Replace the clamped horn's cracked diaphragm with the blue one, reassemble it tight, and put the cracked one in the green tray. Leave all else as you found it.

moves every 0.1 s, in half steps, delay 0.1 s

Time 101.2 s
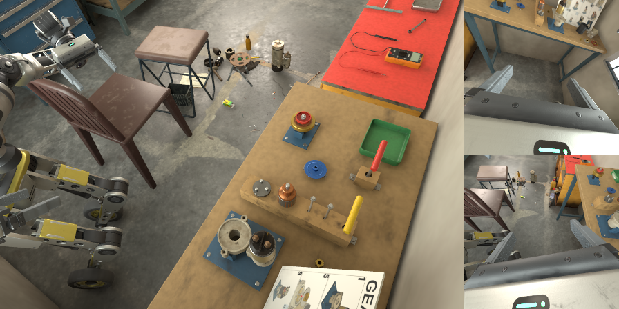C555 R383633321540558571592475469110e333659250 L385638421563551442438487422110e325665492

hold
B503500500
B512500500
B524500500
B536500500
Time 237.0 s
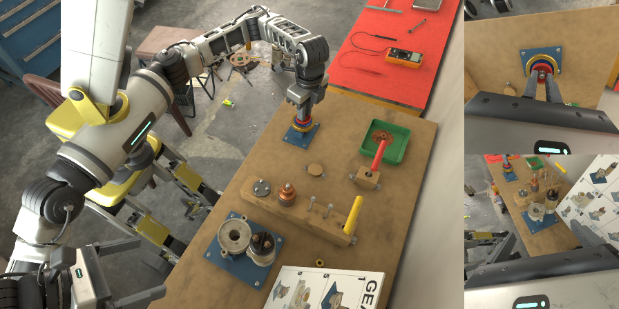C555 R451633284572558538560475424110e370659252 L535665394500600500575499566017e506629457

hold
L500500502500468500500
L500500502500432500500
L500500500500408500500
L500500498500396500500e497494504
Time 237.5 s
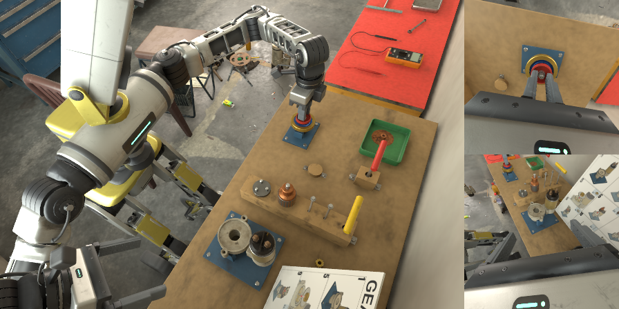C555 R451633284572558538560475424110e370659252 L535665394500600500549499587017e506629457

L500500500498392500500
L502500502500390500500
L500500500500390500500
L500500498500390500500
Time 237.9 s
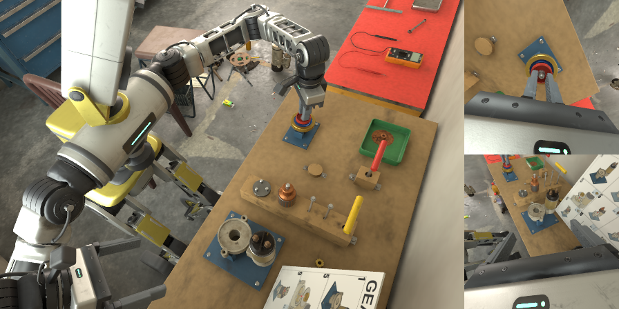C555 R451633284572558538560475424110e370659252 L535665394500600500470500595017e505628457

L500500500500390500500
L500500500500390500500e497492504
L500500500500390500500
L500500500500388500500
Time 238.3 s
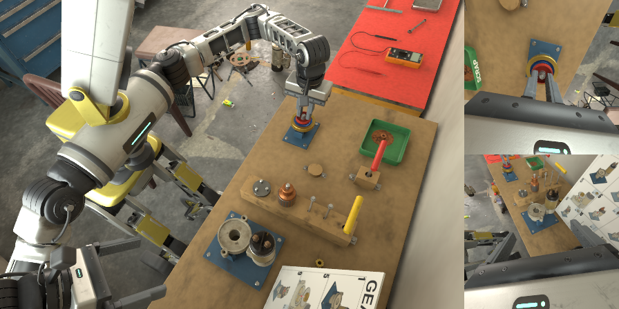C555 R451633284572558538560475424110e370659252 L535665394500600500409500542017e505628457

L500500500500388498500
L500500500500390498500
L500500500500390500500
L500500500500390500500
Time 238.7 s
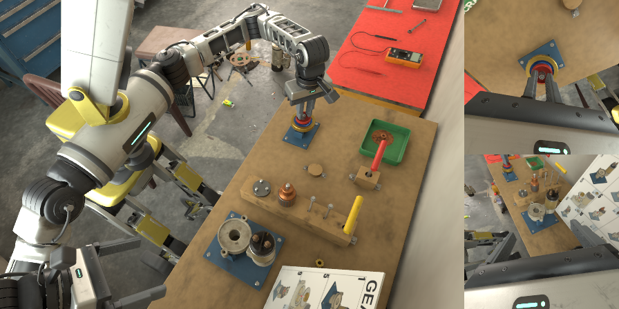C555 R451633284572558538560475424110e370659252 L535665394500600500408500460017e505627457

L500500500500390500500e497494504
L500500500500390500500
L500498500500390500500
L500500500500390498500
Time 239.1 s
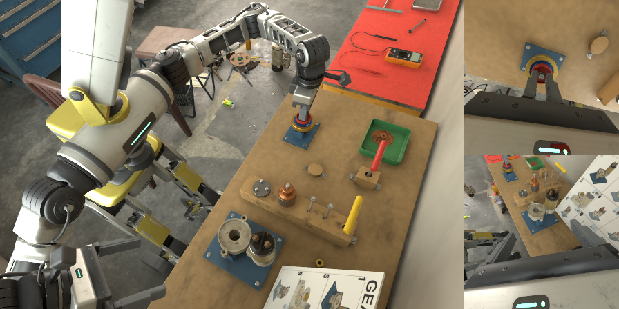C555 R451633284572558538560475424110e370659252 L535665394500600500468500405017e505627457

L500500500500390498500
L500500500500390500500
L500500500500390500500e500496500
L500502500500392500500
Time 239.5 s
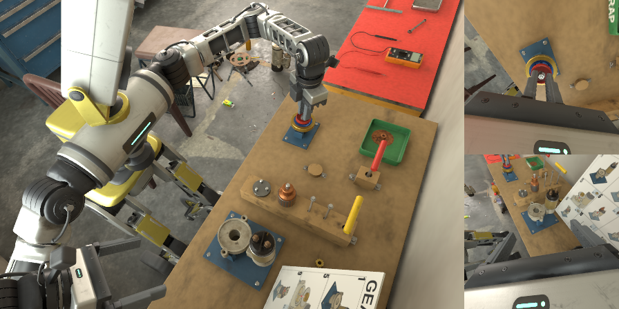C555 R451633284572558538560475424110e370659252 L535665394500600500548500412017e505627457

L500500500500406500500
L500500500500426500500
L500500500500450500500
L500500500500470500500
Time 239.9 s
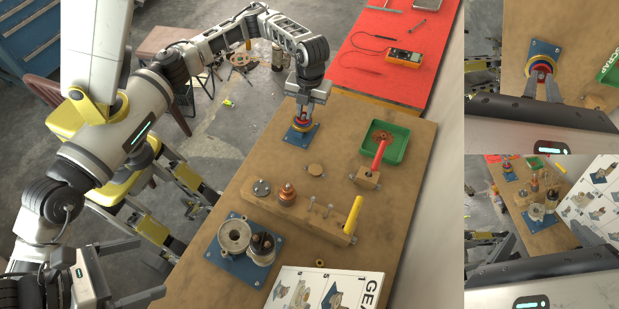C555 R451633284572558538560475424110e370659252 L535665394500600500591500459017e505626457

L500500500500486500500
hold
hold
L500500500500500500483
hold
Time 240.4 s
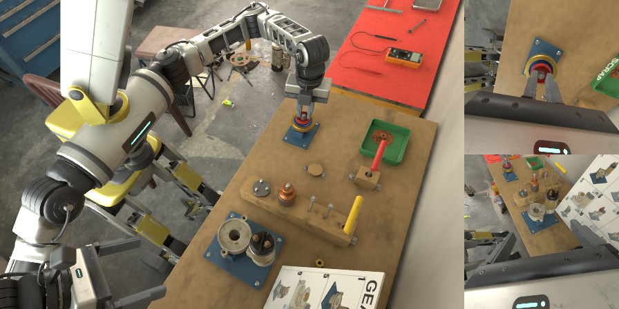C555 R451633284572558538560475424110e370659252 L535665394500600500595500468017e505627457

hold
hold
L502500500500506500500
L502500500500532500500e497496504
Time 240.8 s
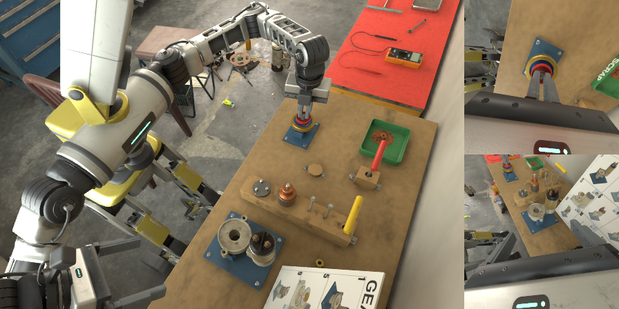C555 R451633284572558538560475424110e370659252 L535665394500600500595500468009e505627457

L502500500500564500500
L502500500500590500500
L502500500500604500500
L502500500500608500500
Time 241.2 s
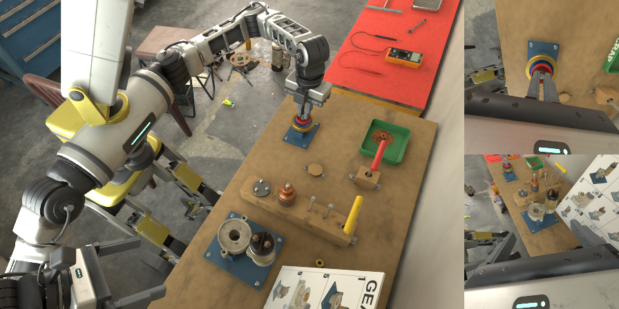C555 R451633284572558538560475424110e370659252 L535665394500600500573500431009e505626458

L502500500500610500500e500500500
L502500500500610500500
L502500500500610500500
L502500500500610500500
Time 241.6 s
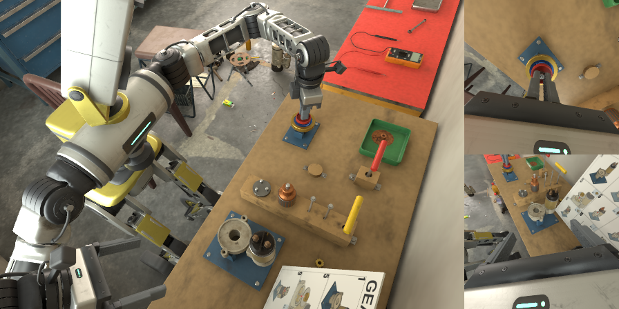C555 R451633284572558538560475424110e370659252 L535665394500600500498500400009e505627457

L502500500500610500500e500500500
L502500500498610500500
L502500500498610500500
L502500500500610500500
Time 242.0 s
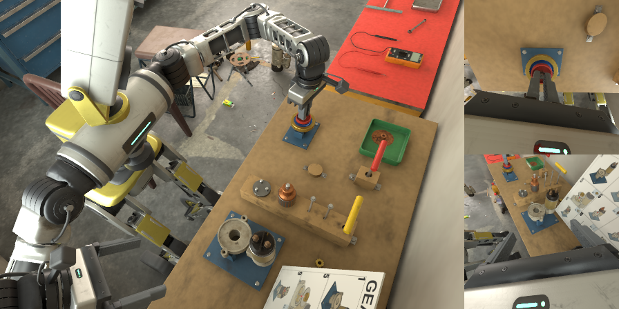C555 R451633284572558538560475424110e370659252 L535665394500600500425500434009e505627457

L502500500500610500500e500494498
L502500500500610500500
L502500500500610500500
L502500500500612500500
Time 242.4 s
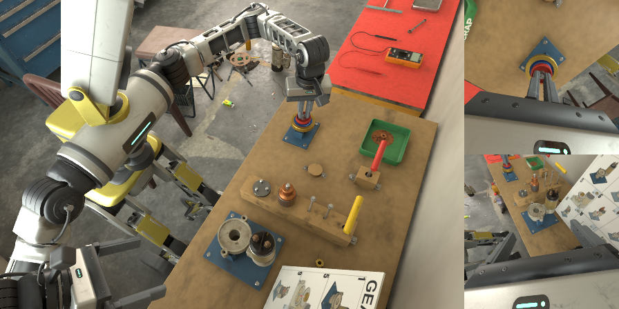C555 R451633284572558538560475424110e370659252 L535665394500600500401500511009e505627457

L502500500500612500500
L502500500500610500500
L502500500500610500500
L502500500500610500500
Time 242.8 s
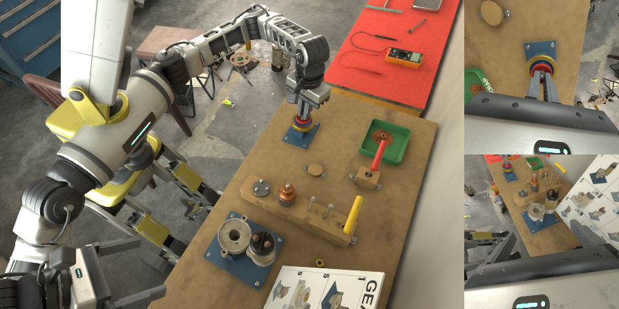C555 R451633284572558538560475424110e370659252 L535665394500600500442500581009e505628457

L502500500500610500500e497496504
L502500500500610500500
L502500500500606500500
L502500500500592500500
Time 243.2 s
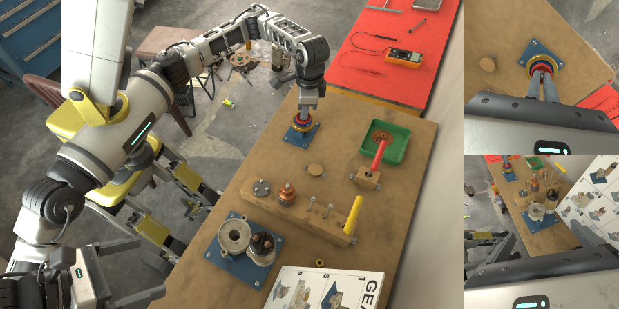C555 R451633284572558538560475424110e370659252 L535665394500600500521500598009e505628457

L502500500500574500500
L502500500500552500500
L502500500500532500510
L502500500500514500508
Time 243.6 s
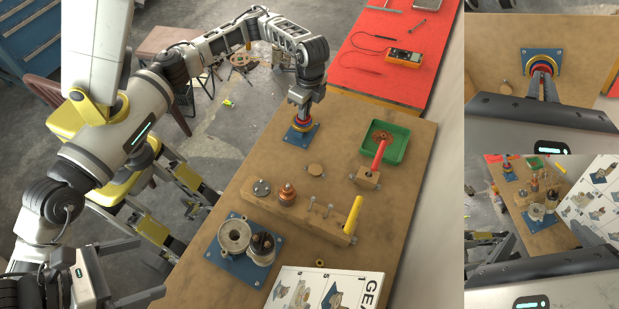C555 R451633284572558538560475424110e370659252 L535665394500600500571500571009e505629457

hold
hold
hold
hold
L498500500500468500500
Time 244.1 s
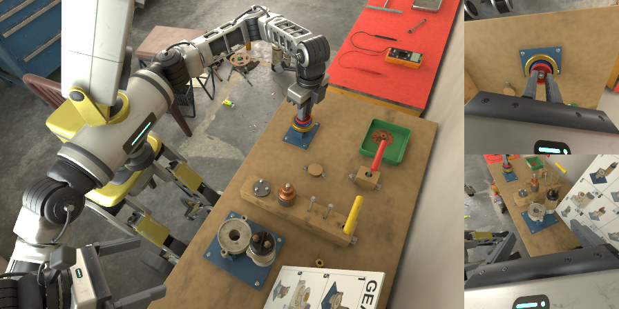C555 R451633284572558538560475424110e370659252 L535665394500600500575500566017e506629457

L498500500500432500500
L500500500500408500500
L500500500500396500500e497492504
L500500500500392498500
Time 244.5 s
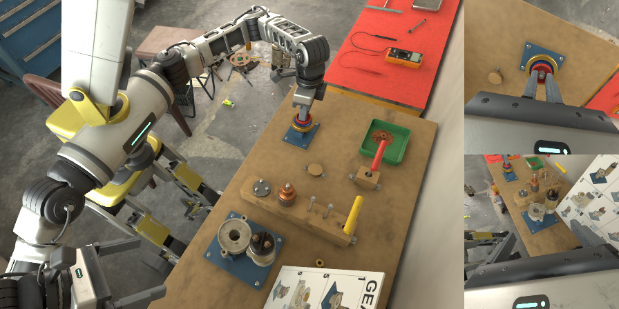C555 R451633284572558538560475424110e370659252 L535666394500600500531500595017e506629457

L500500500500390498500
L500500500500390500500
L500500500500390500500
L500500500500390500500
